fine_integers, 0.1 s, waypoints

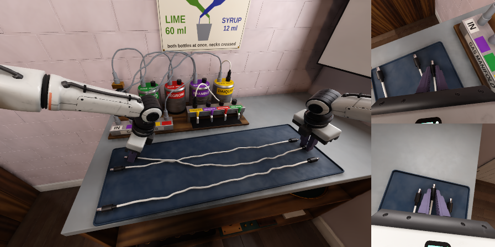R 478 -562 22, 7 -42 -91, -99 -17 0, 16. L 501 167 21, 8 42 -90, 99 -17 0, 16. Base. Camera 154 -9 470, 76 -8 -65, -11 -99 0
47846,-56224,2182,21556,-18206,4751,1585,50109,16659,2147,-21582,-18155,-4871,1581,0,0,0

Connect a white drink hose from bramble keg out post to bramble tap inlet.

47836,-56237,2169,21557,-18202,4751,26,50123,16629,2206,-21573,-18126,-4802,0,18,2,-3
